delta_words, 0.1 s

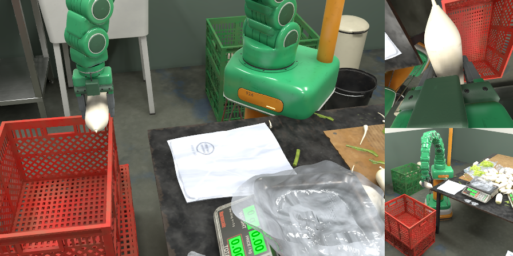R -256 670 989, 0 100 -1, -99 0 -15, 62. Camera 1539, 0 59 81, 100 1 0

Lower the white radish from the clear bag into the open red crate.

R left 37 down 30 away 31 tipaway 0 close 8
